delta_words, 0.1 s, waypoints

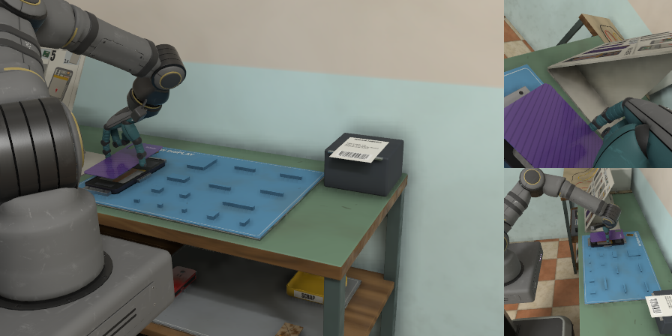R -259 415 1128, 0 100 5, -89 -2 45, 49, tips 13 -3 104, 13 79 105, 5 38 54. Base. Camera 1278, -1 36 93, 100 3 0

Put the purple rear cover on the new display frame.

R left 1 down 6 close 15t500510502i500492501m500500500 B499500500
